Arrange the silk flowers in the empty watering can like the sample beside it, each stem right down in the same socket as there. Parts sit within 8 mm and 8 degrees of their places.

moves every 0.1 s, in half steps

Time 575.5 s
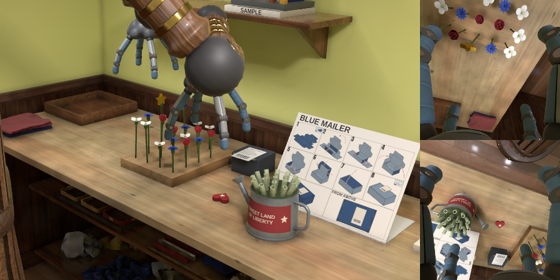C520 R500624610500600500464500593196t500390679i609500679m500609679r391500679e502559506 L443617758500600500536500407195t500610679i610500679m500390679r390500679e460552655

R499498496 L497498497t500499500i499500500m500501500r501500500
R502498483 L483498496500498500500t500494500i494500500m500506500r506500500
R510500463 L461498492500494500500t500488500i488500500m500512500r512500500
R519500447 L442496488500492500500t500489500i489500500m500512500r512500500
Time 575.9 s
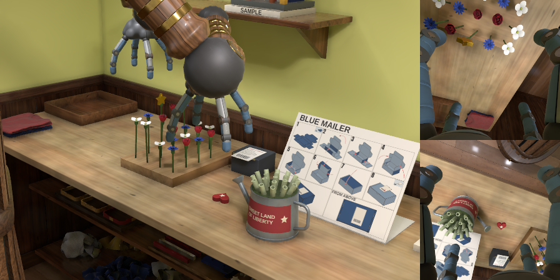C520 R502624605500600500464500593196t500390679i609500679m500609679r391500679e501559502 L438617757500600500539500408181t500600679i600500679m500400679r400500679e459553655

R523498438 L434496488500492500500t500492500i489500500m500511500r511500500
R522498432 L430498489502494500500t500495500i489500500m500511500r511500500
R524498429 L426498487500492500500t500495500i489500500m500511500r511500500
R526498429 L423498486500492500500t500494500i489500500m500511500r511500500e486508511
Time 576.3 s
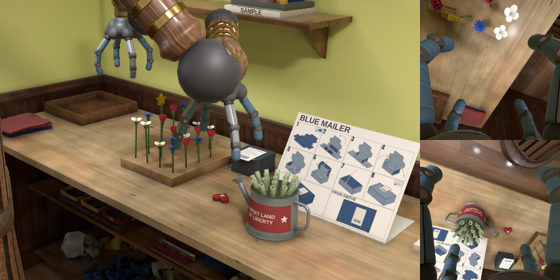C520 R508624590500600500464500593196t500390679i609500679m500609679r391500679e499557488 L422617755500600500544500410160t500592679i587500679m500413679r413500679e455557656

R528500429 L422498488500492500500t500493500i489500500m500511500r511500500
R529500426 L420500489500492500500t500492500i489500500m500511500r511500500
R527500427 L418500489500492500500t500491500i489500500m500511500r511500500
R525498427 L420498489500492500500t500491500i488500500m500512500r512500500
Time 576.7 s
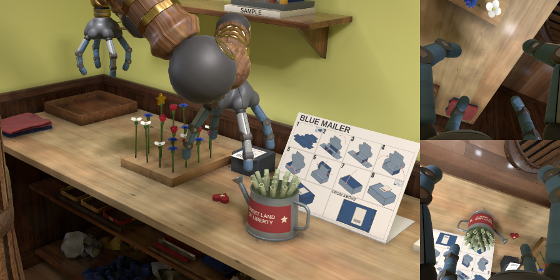C520 R514624575500600500464500593196t500390679i609500679m500609679r391500679e497553473 L405617753501600500549500413136t500582679i574500679m500426679r426500679e450559660

R526498429 L422498488500492500500t500491500i488500500m500512500r512500500
R524500431 L424498488500494502500t500491500i488500500m500512500r512500500e481508518
R523500436 L430500489500494502500t500491500i488500500m500512500r512500500
R522498440 L437500491500492500500t500490500i488500500m500512500r512500500
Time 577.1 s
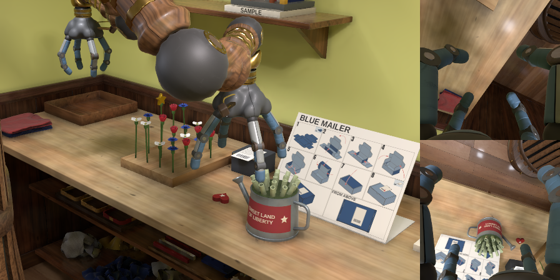C520 R520624560500600500464500593196t500390679i609500679m500609679r391500679e493548461 L389617750500600500554500416110t500570679i559500679m500441679r441500679e445562664

R521498444 L439498491500492500500t500488500i488500500m500512500r512500500
R514498462 L458498493500494500500t500488500i487500500m500513500r513500500
R504500483 L481500496t500488500i487500500m500513500r513500500
R499500496 Lt500487500i487500500m500513500r513500500
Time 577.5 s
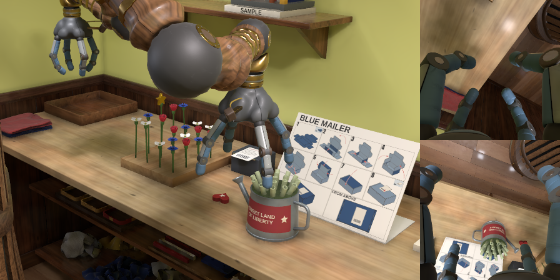C520 R522624554500600500464500593196t500390679i609500679m500609679r391500679e491546454 L382617749501600500557500418080t500555679i544500679m500456679r456500679e442563667

Lt500487500i487500500m500513500r513500500
Lt500487500i494500500m500506500r506500500
Lt500487499i494500499m500506499r506500499
Lt500496499
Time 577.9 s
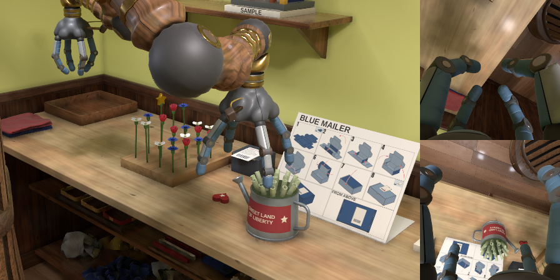C520 R523624554500600500464500593196t500390679i609500679m500609679r391500679e491546454 L382617750500600500557500418053t500538679i535500679m500466679r466500679e442563667

R495498497 L495496497t500495498i487500496m500512496r512500496
R495498497 Lt500498500i499500500m500501500r501500500
L496498499t500497501
Lt500497501
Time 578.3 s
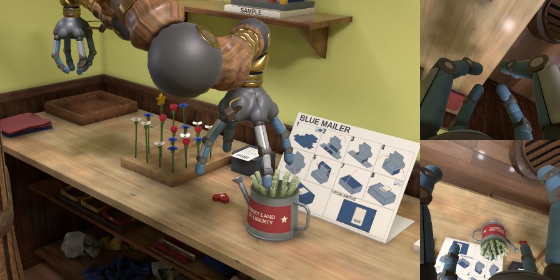C520 R522624554500600500464500593196t500390679i609500679m500609679r391500679e491546454 L381616749500600500557500418048t500536679i531500678m500469678r469500678e441563667

L498500498t500499499i498500499m500502499r502500499
Lt500493497i488500495m500512495r512500495
R498498498 L498498498t500498500i501500500m500499500r499500500
Re506502501 Le504502501
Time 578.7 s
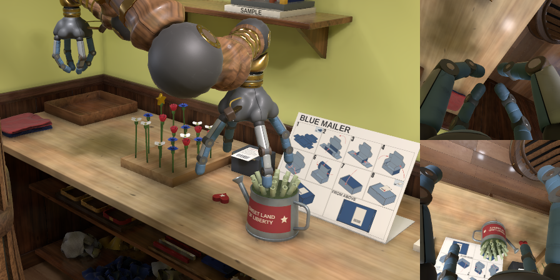C520 R522624554500600500464500593196t500390679i609500679m500609679r391500679e491546454 L381616749500600500557500418039t500531678i527500677m500473677r473500677e441563667

Re508506500 Lt500502502i507500503e507508503
Re508512500 Le507514505
R498496500e508516500 Le505518505
Re508520500 Le506520507
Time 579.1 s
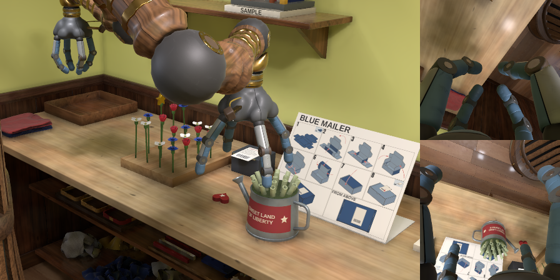C520 R522624554500600500464500593196t500390679i609500679m500609679r391500679e492548454 L381616749500600500557500418046t500533679i532500679m500468678r468500678e442566668

Re510522500 L500496498e508522509
Re510524500 Le506524511
Re510526500 Le506526511
Re512526499 Le506528511
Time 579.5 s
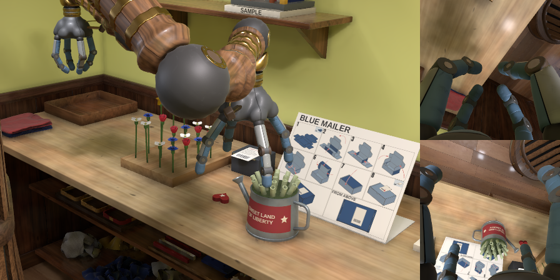C520 R522624554500600500464500593196t500390679i609500679m500609679r391500679e494553453 L382616749500600500557500418046t500533679i532500679m500468678r468500678e443571670

R500498498e513528501 Le507528513
Re513528501 Le505528515
Re513528501 Le505528515
Re515526501 Le505528513
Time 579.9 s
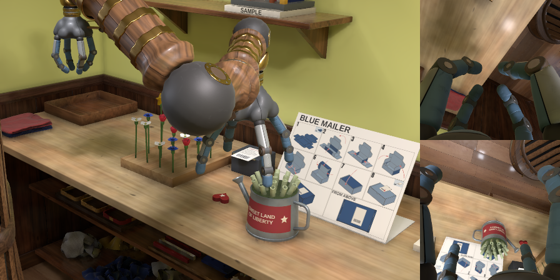C520 R522624554500600500464500593196t500390679i609500679m500609679r391500679e496559453 L382616749500600500557500418046t500533679i532500679m500468678r468500678e444578673

Re513526503 Le505528513
R498500498e513526503 L498500498e507524515
Re513526503 Le514518517
Re515526503 Le519510521
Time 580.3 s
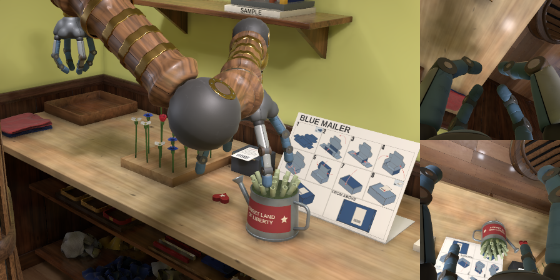C520 R522624554500600500464500593196t500390679i609500679m500609679r391500679e498565453 L381616749500600500557500418046t500533679i532500679m500468678r468500678e446583677

Re515526505 L498500498e521508520
Re515526505 Le521508520
Re511522506 Le516506515
R498500498e509516504 Le512504510
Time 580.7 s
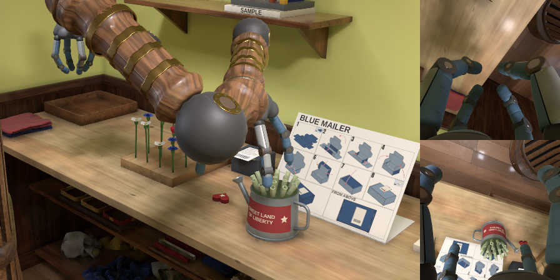C520 R522624554500600500464500593196t500390679i609500679m500609679r391500679e501571453 L381616749500600500557500418046t500533679i532500679m500468678r468500678e449585682

Re507510505 Le511502506
L498502498
hold
Re505502503 L498500498e506500499
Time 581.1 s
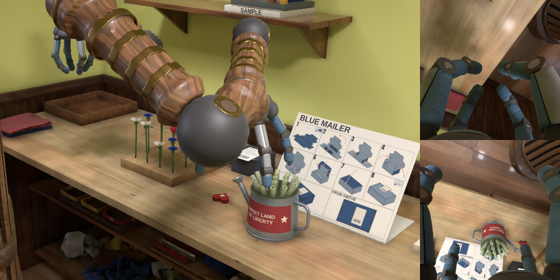C520 R522624554500600500464500593196t500390679i609500679m500609679r391500679e501572453 L381616749500600500557500418046t500533679i532500679m500468678r468500678e450585683

hold
hold
hold
hold
Le508494498
